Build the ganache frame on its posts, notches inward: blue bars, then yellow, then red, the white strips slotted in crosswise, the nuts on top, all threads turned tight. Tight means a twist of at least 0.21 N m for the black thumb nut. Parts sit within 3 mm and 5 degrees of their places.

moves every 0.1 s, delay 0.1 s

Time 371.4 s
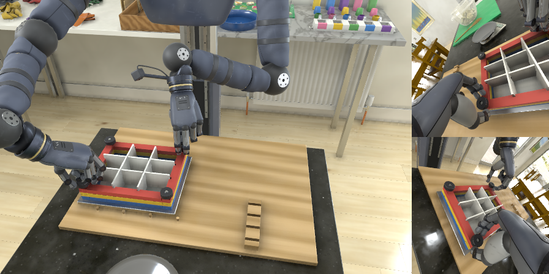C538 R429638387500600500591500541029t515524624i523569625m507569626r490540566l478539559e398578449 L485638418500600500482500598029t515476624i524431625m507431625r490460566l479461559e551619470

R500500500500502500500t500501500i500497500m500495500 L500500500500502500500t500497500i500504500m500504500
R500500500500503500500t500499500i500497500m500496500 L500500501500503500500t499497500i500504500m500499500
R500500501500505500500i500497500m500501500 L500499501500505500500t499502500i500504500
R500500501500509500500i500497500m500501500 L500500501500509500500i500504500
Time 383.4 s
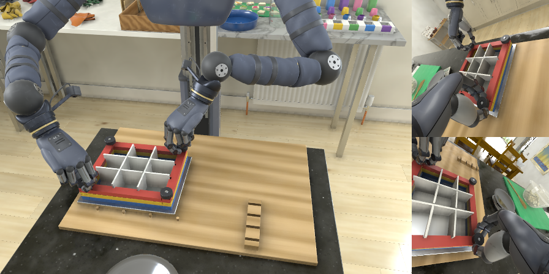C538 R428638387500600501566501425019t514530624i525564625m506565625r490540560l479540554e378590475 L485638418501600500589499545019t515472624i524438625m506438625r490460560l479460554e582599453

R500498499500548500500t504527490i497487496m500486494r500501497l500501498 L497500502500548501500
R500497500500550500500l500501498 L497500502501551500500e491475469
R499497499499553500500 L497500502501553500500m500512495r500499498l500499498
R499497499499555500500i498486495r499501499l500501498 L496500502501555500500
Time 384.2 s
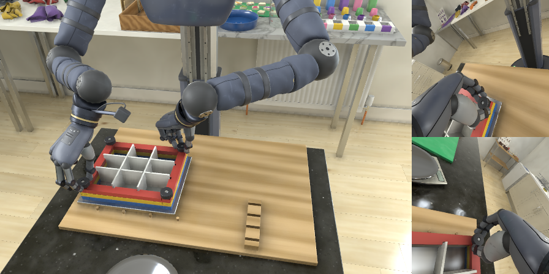C538 R429638387501600499428500431019t515530624i524563625m507564625r490542556l478542551e403606472 L484638418500600500548500413019t518472624i525438625m506439625r490458556l478458551e562585431

R499496500501532501500 L495499503500533500500e471487486
R498496500500517501500 L495499503500517500500t498472489m500509495r500499500
hold
hold
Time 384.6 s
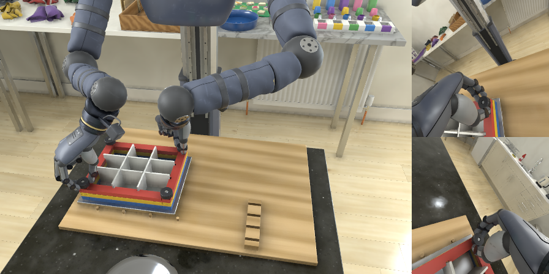C538 R429638387500600499411500455019t514530624i524563625m507564625r490543556l478542551e412607468 L484638418499600500521500402019t518472624i525437625m506439625r490457556l478458551e555581427

R498496500501498500500t504524491i498490496m499489495 L495500503500498499500t497476492i497512496m500508497
R498496500501493500500t501510497i499496498m499495498 L495500504500494500500t499490498i499505499m500504499
R498496500500480500500t500499500i500501500m500501500 L496499504500481500500t500501500i500499500m499500500
R498497500500466500500t499498500i500502500m501502500e467496513 L496500503500466500500t501502500i500498500m500499500
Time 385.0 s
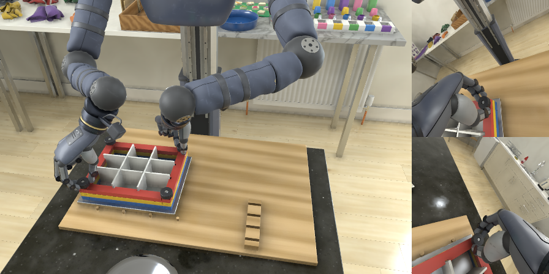C538 R429638387500600499417500444021t515527625i524563625m506564625r490543556l478542551e408607470 L484638418500600500533500406021t518474625i525437626m506439625r490457556l478458551e558582428

R499498501501453500500t499498500i500504501m501504500 L498501503500454499500t501502500i500497500m500496500
R499500501501446500500t499498499i500505500m500505500 L500501502500447499500t501502499i500496500m500495500
R500501501501444500500i500503500m500503500 L501501502500444500500i500496500m500496500
R501502502500445500500e457477512 L501500502500444501500
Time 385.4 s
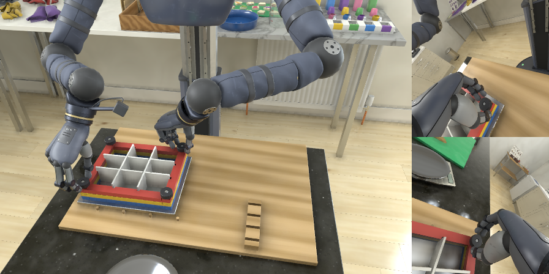C538 R428637387500600500476500403029t515524624i524568625m507569625r490543556l478542551e390602477 L483638418501600499588499452030t518479624i525432626m506434625r490457556l478458551e574587437

R502501501500446500500t500499500 L501500502500446501500e528520532
R500501501500448500500r500499502l500499501 L501500501500448501500e516527535
R499501500501451499500t501500500r500498506l500498505 L501501500500450500500
R498501500501453499500m499500500r500498504l500498504 L500500500500452500500t499498500m500498500r500502502l500501502
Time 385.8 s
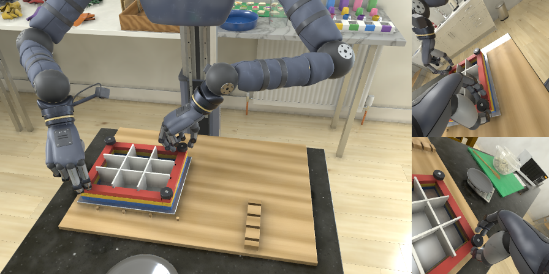C538 R429638387499600500549501413030t515523624i524568625m507569625r490542558l478541552e378591477 L484638419500600500597500526030t518478624i525431625m506434625r490457556l478458551e583595449

R499501499500453499500t500501500r500497504l501499506 L500500500500453500500t498498500i499500500r500501503l500501503
R500501500500452499500t500501500i499501500r500499505 L500500499500452500500t497498501r500502507l501503504
R501500500500451499500l501500504 L501500499499450500500l501501505
R501500500500448500500l500500502 L501500500499447499500m500499500r500501503
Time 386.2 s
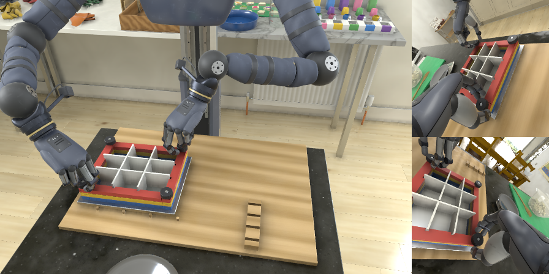C538 R429638387500600500594500465030t515524624i524569625m506569625r490540564l479539558e381586467 L484638418499600500558500582029t516476625i524431625m506432625r490459562l478461556e575607459

R500500500500446500500r500500502 L501500500500444499500r500500502l500500503
R500500499500451500500r500500501 L501500500500449499500r500500502
R500500499500460500500 L501501500500459499500l500500502
R500500500500476501500 L501500501500475499500r500500502
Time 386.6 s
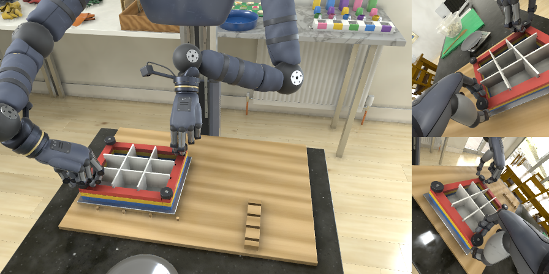C538 R429638387501600500594499533030t515524624i523569625m506569625r490540566l478539559e396580451 L484638418499600500491500600029t516476625i524431625m506431625r490459564l478461559e555617467

R500499501500491501500 L501500502500489499500l501500501
hold
R500500500500500500500 L500500501
hold
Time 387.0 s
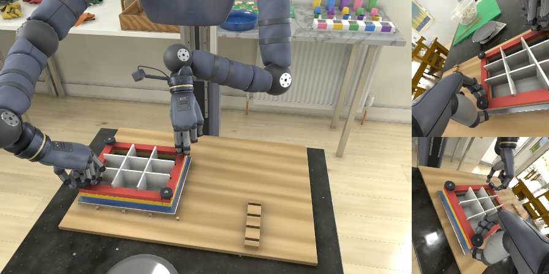C538 R429638387500600500591500541030t515524624i523569625m506569625r490540566l478539559e398578449 L485638418500600500481500598029t516476625i524431625m506431625r490459566l479461560e552618468

hold
hold
hold
R500499501500501500500t500504500i500497500m500495500 L500500501500501500500t499494500i500505500m500504501
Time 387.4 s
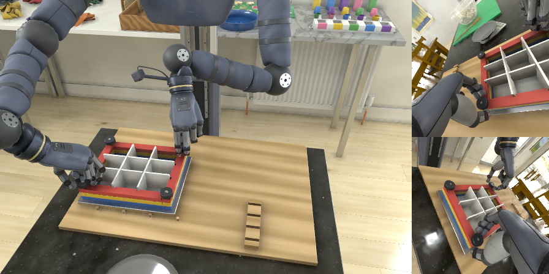C538 R429638387500600500591500541030t515524624i523569625m506569625r490540566l478539559e398578449 L485638418500600500482500598029t516476625i524431625m506431625r490459566l479461560e552618468

L500500500500502500500
R500500500500502500500t500504500i500497500m500495500 L500500500500502500500t500494500i500506500m500505500
R500500500500503500500t500499500i500497500m500495500 L500500500500503500500t500499500i500506500m500501500
R500500500500505500500i500497500m501500500 L500500500500505500500t501492498i499503499m500504498
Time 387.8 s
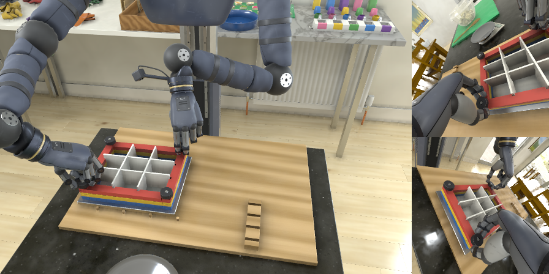C538 R429638387500600500592500538024t515526624i523566625m506565626r490540566l478539559e397579450 L485638418500600500485500599022t515472625i524436626m506434626r490459566l479461560e553618468

R500500500500509500500i500496501m500501500 L500500500500509500500t501481494i498507497m500509496r500500498l500500498
R499500500500522500500t501507499i500499500m500496499 L500500501500521500500t502477492i498509497m499511496r500500497e525492492
R499500500500535500500t502517496i499495498m499491497r500501498l501500498e469512528 L499499500500535500500t501478493i499509497l501500497
R499500500500546500500t502523493i499491496m499488495r500500497 L499499500500546500500t501478492i499510497m500511496r500500497
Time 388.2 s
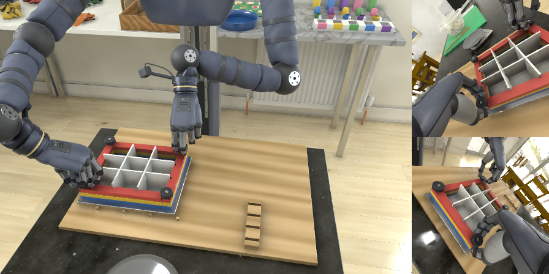C538 R429638387500600500600500508021t515528624i524565625m506564626r490540565l479539559e390582457 L484638419501600500515500599019t516470625i524437625m506435625r490460563l479461558e562615465

R500500501500551500500t502522492i498489496m499487494l501500497 L499499500500552501500t500475491i498511496m500512495r500500497l501499497
R500499501500551499500t502524491i498488496m500486494r500500497 L499499500500552501500t501472489i498511496m500513494
R500498500499548499500t503525491i498488496r500500497l500500498 L499499499500549501500t501471488i498511496m500514494r500500497l500500498
R500498500499546499500r500500497l500500498e488509525 L498499499500547501500l500500498
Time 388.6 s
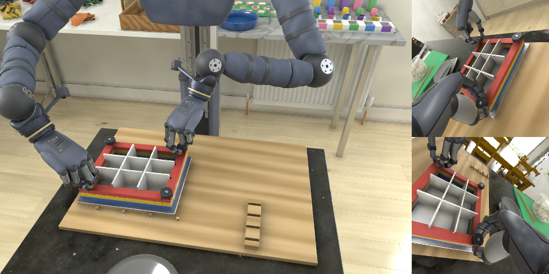C538 R428638387499600501580501440019t514529624i523564625m506563625r490540562l479539556e378587472 L485638419501600500578499563018t516470625i524438625m506436625r490460560l479460555e579603456

R500498500499545499500r500500497l500501498 L498498499500546501500m500513495r500499497l500500498
R500498500500546500500 L497498499501546501500
R500498500500548500500t505525491m499485493r500501497l500501498 L497499499501548501500r500499498l500499498e495473469
R500498499500550500500 L496498499500550502500
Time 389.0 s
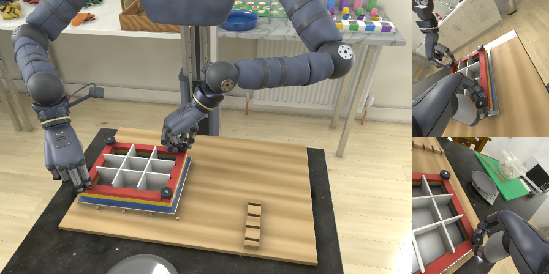C538 R429638387500600501525501403019t514530624i524564625m507564625r490540559l479540553e379593478 L485639419502600500600498500018t516471625i524439624m506436625r490459557l479460552e582591445

R499497499500552500500 L496498499500553501500
R499497499500555500500r499501499l500501498 L495498500501556501500t499470489m500511496r499499499l500499499
R499497499500556500500 L494498500501557501500
R499496499500555501500 L494498501501556501500
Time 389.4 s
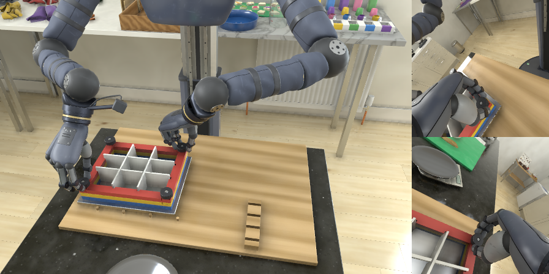C538 R429638387501600500449501414019t515529624i524564625m507563625r490541557l478542551e394603474 L485639419501600500570499429018t518471625i524439625m507437625r490458556l478458551e569586434

R499496499500548501500r500501499 L493498501500549501500t497470488i498510497r500499500e456487479
R499496500500539501500 L493498501500539501500e464486483
R499496500500523501500 L493498502500523500500
R498496500500509501500 L493498502501509500500
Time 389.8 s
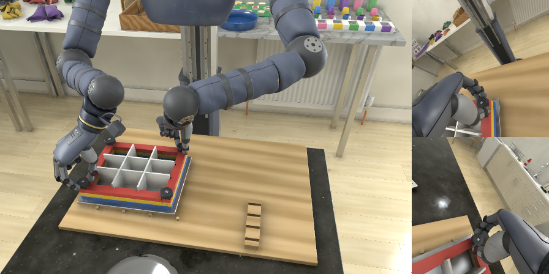C538 R429638387500600500412500453019t514529624i524563625m507563625r490542556l478542551e409605467 L485638418500600500522499402018t518471625i524438625m507436625r490457556l478458551e555581427

R498496500
L493498503500501501500
Lt495471488
Rt503521493i499491497m499489495r500501500 Lt497476492i498509497m499509496
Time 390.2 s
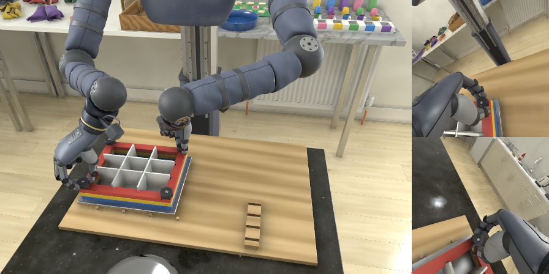C538 R429638387500600500411500455019t515529624i524563625m507563625r490542556l478542551e410605467 L485638418501600500520500402018t518471624i524438625m507436625r490457556l478458551e555581427

R498496500500498500500t501508498i499497499m500496498 L492498503500498501500t498491498i499503499m500504499
R498496500500494500500t500499500i500501500m500501500r500499500 L492498503500495501500t500501500i500499500m500499500
R498497500500481500500t500498500i500502500m500502500r500499500 L493498502500482501500t500502500i500498500m500498500
R499498500500467500500t500498500i500503500m500503500e468496513 L495499502500467500500t499502499i500497500m500496500
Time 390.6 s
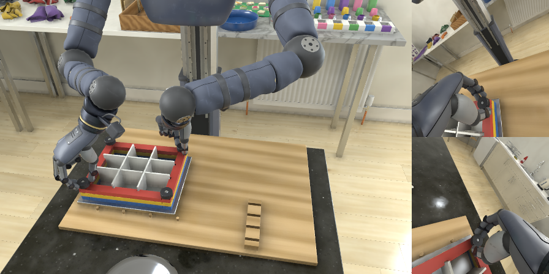C538 R428637387500600500417500444024t515525624i524564625m506564625r490542556l478542551e407605468 L484638418500600500532500405024t520475625i524436625m507436625r490457556l478458551e557582428

R499500501500455500500t500499499i500503500m500503500 L498500502500455500500t498501499i500496500m500495500
R500501502500447500500i500501500 L500500501500447500500t497500499i500496500r500501504l500501501
R501502502500445500500t499500499 L501500501500444500500t498498499l501502505e544506522
R501502502500445500500 L502500501500445500500t499497499r500503504l500501504e539508525
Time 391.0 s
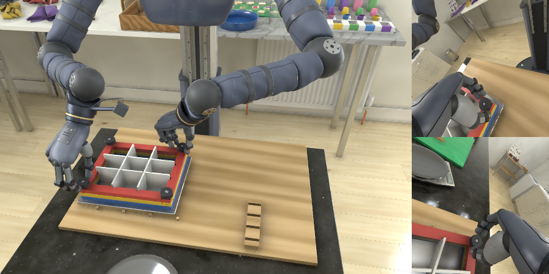C538 R428637387500600500474500403028t515524624i524567625m506567625r490542556l478542551e389600476 L484638418501600500587499451032t516478624i524432625m507431625r490458559l478460552e574585436

R500501501500446500500i500501500m500502500r500499502l500499501 L501500501500447501500t499496499r500501505l500501503e528521533
R500501501501448500500t500500501r500498503l501498505 L500500501500448501500t499496500r500501505l501502503e518526534
R499501501501451499500i500502501r500499506l500499504e480472492 L500500500500450500500l501502503
R499501501500454499500t501501501l501498504 L500499500499453500500t500497500
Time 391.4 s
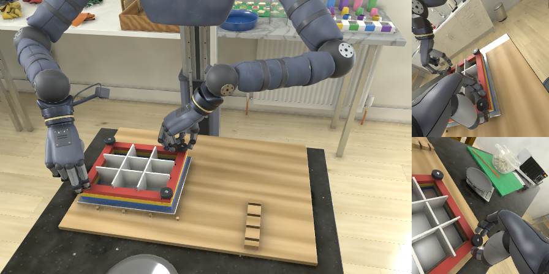C538 R429638387499600501548501412029t514524624i524568625m506569625r490540560l478540554e377589476 L484638419500600501597499524030t513476624i524431625m507431625r490460565l479462557e583594448

R498501500500456499500r500500503l500499504 L500500499499455500500t501497500r500500501
R500501500500455499500r500500502l501499504 L500500499499454500500r500500501l500499501
R501501500500454499500r500500502 L500500499499453500500t501498500
R501501500500451500500r500500502 L500500499500450499500l500499501
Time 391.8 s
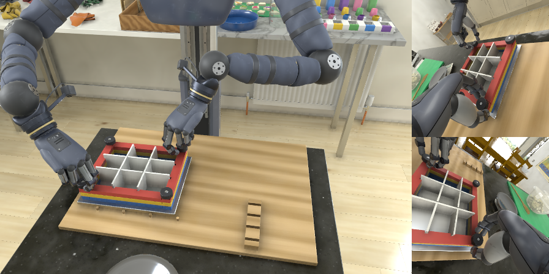C538 R429638387500600500592500460029t515525625i524569626m506569625r490540564l479539559e380585468 L484638419499600500562500579028t514474624i524431625m507431625r490460566l479461558e577606458

R500501500500447500500r500500502 L501500499500445499500t501500500l500500501
R500500499500449500500r500500502l500500501 L501500499499447499500
R500500500500456500500 L500500500499456499500t501501500
R500499500500470500500 L500500501500470499500
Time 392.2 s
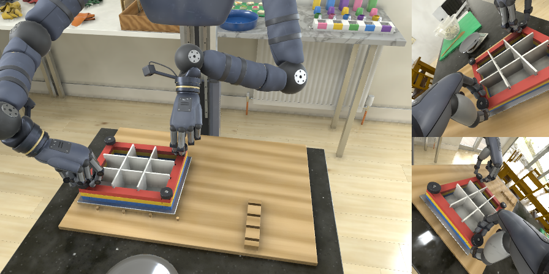C538 R429638387501600500595499530029t515525625i524569626m506569625r490540566l479539560e394579452 L484638418499600500494500600028t515474624i524431625m507431625r490460566l478461559e557616466

R500500501 L501500501500486499500t500501500
R500500501500497501500
hold
hold
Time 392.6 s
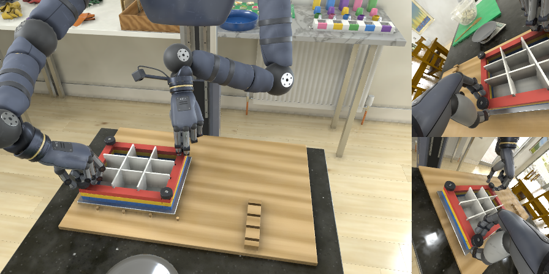C538 R429638387500600500591500541029t515525625i524569626m506569625r490540566l479539560e397578449 L485638418500600500482500598029t515475624i524431625m507431625r490460566l478461559e553618467

Rt500506500i500494500m500495500 Lt500495500i500505500m500505500
R500500500500502500500 L500500500500501500500
R500500500500503500500t500506500i500494500m500495500 L500500500500502500500t500495500i500505500m500505500
R501500500500503500500t500500499i500498500m500494500 L500500500500503500500t500501500i499505500m499500500
R501500500500505500500t501508498i499496499m500497499l500500499 L500500500500505500500t500498500i499501500m500501500
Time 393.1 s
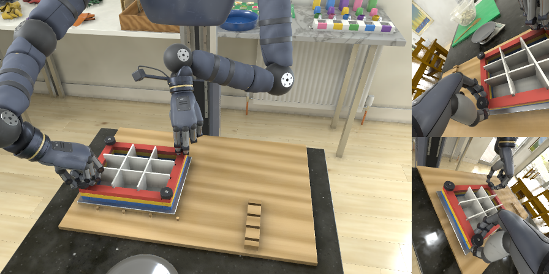C538 R429638387500600500592500538022t515527625i524564626m506565626r490540566l479539560e397578450 L485638418500600500484500599023t515473625i524436626m507434626r490460566l478461559e553617467

R500500500500509500500t502519494i498491497m499493496r500500498l500500498 L500500501500510500500t501488497i499505499m499506498r500500499l501499499
R499500500500521500500t503530489i498487495m499489494r500500497l501500497 L500500501500522500500t502479493i499508497m500510496r500500497l501499497e524492492
R500500500500535500500t503530489i498486495m499488495e470511527 L500500500500534500500t501479493i499510497m500511496
R500500500500546500500i498485495m500488495r500500497l501501497 L499500500500546500500t501479493i498510497m500511496r500500497
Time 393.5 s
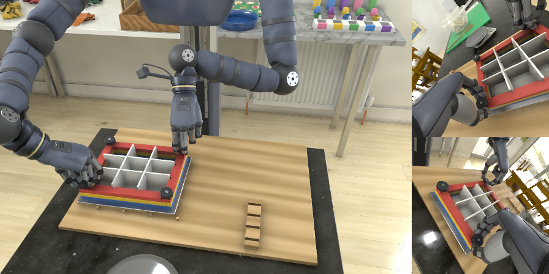C538 R428638387500600500599500516019t515529624i524563626m506563625r490540564l479539558e389581457 L484638418500600500507500600020t516471624i524437625m506435625r490460564l479460557e563614464

R500500500500552500500r500500497 L499499500500553500500t501476491i498510496m499512495r500500497l500500498
R501500500500553500500l500500498 L499499500500554501500t501474490i498511496m499513494l500500498
R501500500500551499500t505529489r500500497l500500498e483516533 L499499500501552501500t501472490m500514494r500500497l500499498
R500500500499548499500e494520528 L499499499501549501500r500500497l501499498
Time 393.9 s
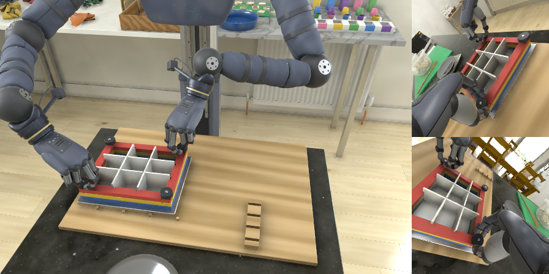C538 R429638387499600501584501445018t513529624i525562625m507564625r490540561l479539555e378587472 L484638419501600500573499568018t516471624i523439625m505436625r490460561l479460555e580602455

R500499499499546499500t506529489r500501497l500501498 L498499499500547501500m500513495l500499498
R500499499500546500500 L498499500500547501500t501472489r500499497l500499498
R500500499500548500500 L497499499500548501500e493474470
R500500499500551500500t507529489m499487494r499501498l500501498 L497499499501551501500
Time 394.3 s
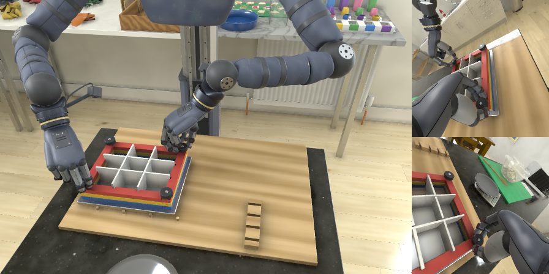C538 R429638387500600500531500405018t513529624i525562626m507564625r491541558l479540553e380595479 L485638419501600500600499505018t516471624i524440625m506436625r490459558l478459552e582589443

R500499499500554500500 L496498499501554501500
R500499499501555500500 L495498499501556501500t499472489i498509497m500511495r500499499l500500499
R500499499501556500500r500502499l500501500 L494498500500557501500
R500499499501554501500 L494498500500555501500
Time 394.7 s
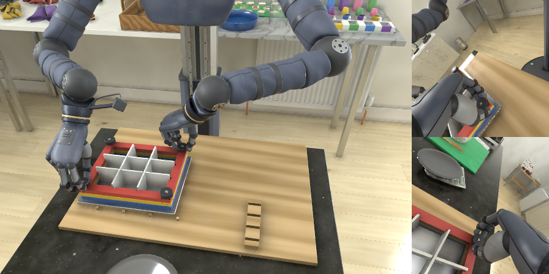C538 R429638387501600500455500411018t514529624i525562626m506564625r490541556l478541551e397604474 L485638419501600500574499433018t518472624i523439625m506437625r490458557l478459551e568585433

R500499499501547501500 L493498501501547501500t497471489m499510496r499499499
R500499500501536501500e534499480 L493498501501536500500e465487485
R500499500500520501500 L493498502500521500500e479489490
Lt496471489i499511496m500509496r500499500
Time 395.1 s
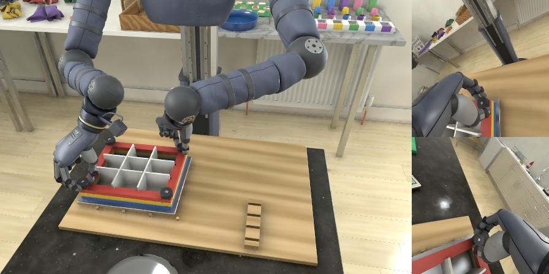C538 R429638387500600499412500452018t514529624i525562626m506564625r490543556l478542551e410606468 L485638418500600500523500403019t518472624i523437625m506438625r490458556l478459551e555580427

R500499500501501500500
Lt495471489i498512496
Rt505521493i498490496m500491496 Lt496480493i498508497m500506497
R500499500501498500500t502506499i499497499m500497499 L494498502500498501500t499494498i499502499m500502499
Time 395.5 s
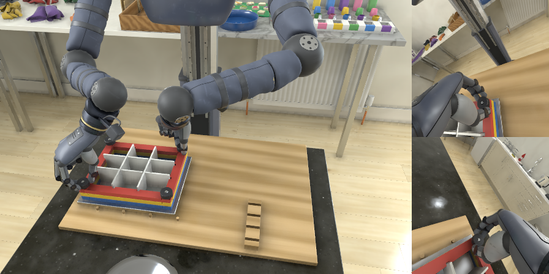C538 R429638387500600499411500455018t514529624i525562626m506564625r490543556l478542551e411606467 L485638418500600500520499402019t518472624i524438625m506438625r490457556l478459551e555580427

R500499500501492500500t500499500i500501500m500501500 L494498502500493501500t501501500i500499500m500499500
R500499500500479500500t500498500i500502500m500502500 L495498502500479500500t500502500i500498500m500498500
R499499500500465500500t500497500i500503500m500503500 L497499502500465500500t499502500i500497500m500496500
R499500501501453500500t500497500i500505500m500504500 L500500501500453500500t499502499i500496500m500495500
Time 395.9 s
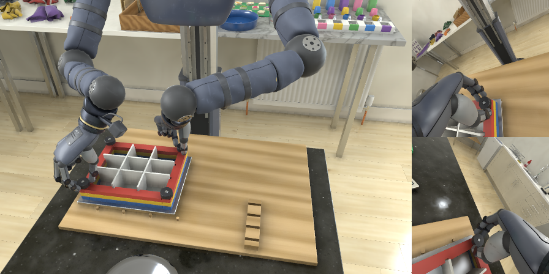C538 R429638386500600499423500437024t514526625i525564625m506566625r490543556l478542551e403605471 L483638418500600500541499409025t519476625i524436625m507436624r490457556l478459551e561582429

R500501502501446501500i500505500r500499502l500500503e451486520 L501500501500446500500e545507521
R500500502500444500500t500499499i499503500r500498506l501498505 L501500501500444500500
R500500501500445500500t501500500r500498504l501497504 L501500501500445501500t501499500e537512527
R499501501500448500500r500499506l501498504 L500500501500447501500e524530538
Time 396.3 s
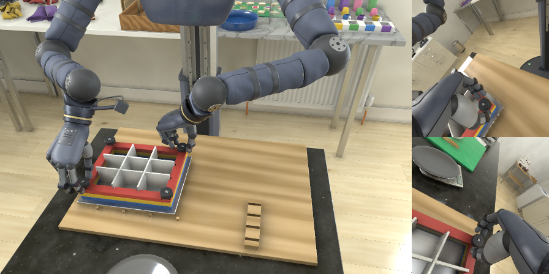C538 R429638387500600500489500401030t514524624i524569626m506569625r490541560l478541555e385598478 L484638419501600500593499463031t518478624i524432625m506432624r490457556l478459551e579586439

R499501500500450499500t500501500r500499505l500500503 L500500500500449501500e511540544
R499500500500452499500t500501500 L501501499500451500500
R499500500500454500500l500500502 L501501499499453500500t500499500r500501501l500501501e496529530
R498501499500455500500r500500501 L501500499499455500500t499499500i500499500r500500503l501502503
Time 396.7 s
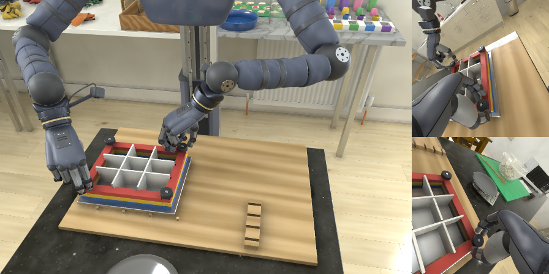C538 R429638387499600500557500418030t515524624i524569626m506569625r490540565l478540558e377589475 L484638419500600501594500535030t518477624i524432625m506432624r490457556l478459551e581600454

R499501499501455499500 L501501499499454500500t498499500r500502505l501502505
R500500500501454499500 L501501499500452499500t497499500i499499500m500499501r500501503
R501500500500450500500 L500501500500449499500r500503504
R500500500500446500500 L501500500500445499500t499499500r500502504l500500502
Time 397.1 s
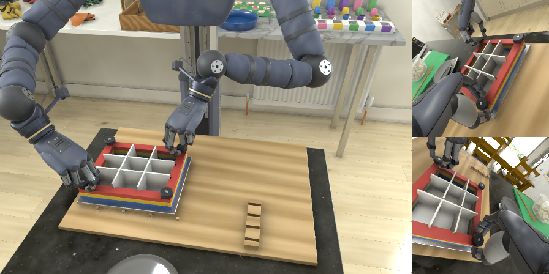C538 R429639387500600500596500472029t515525624i524569626m506569625r490540566l478539559e384585463 L485639418499600501551500586030t516476624i524431625m507431625r490459561l479461556e569613465

R500499500500450500500 L501500500500449499500
R500499500500459500500 L501500500500459499500l500500502e458510506
R500500500500474500500 L500500501500474498500r500500502
R501500500500489501500 Ll501500502
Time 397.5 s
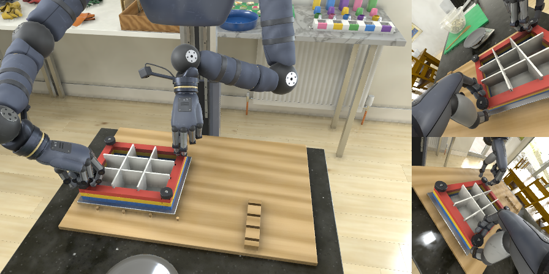C538 R429638387501600500593499536029t515525624i524569626m506569625r490540566l478539559e397578450 L485638418499600500487500599029t515476624i523431625m507431625r490461564l478461558e552618470

R500500501 L500501501500497499500r500499501
Lr500499501
hold
Rt500502500i500498500m500498500 Lt500499500i500501500m500502500
